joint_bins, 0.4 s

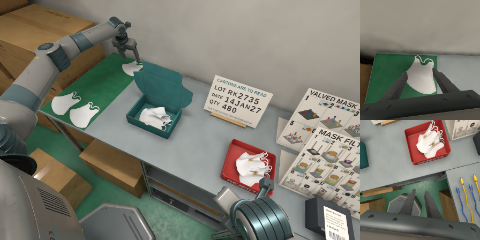R joints 107 60 -95 131 95 -80 67, 500 -245 161, 20 15 -97, 9 -99 -14, 31. L joints 83 61 -77 53 72 -75 30, 711 737 76, 28 22 -93, 61 -79 0, 85. Torso joints 657. Base. Camera 296 -205 750, 42 43 -80, 77 -63 7

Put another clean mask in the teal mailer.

128 128 128 128 128 128 128 61 114 127 131 124 130 140 127 169 128 128 128 128
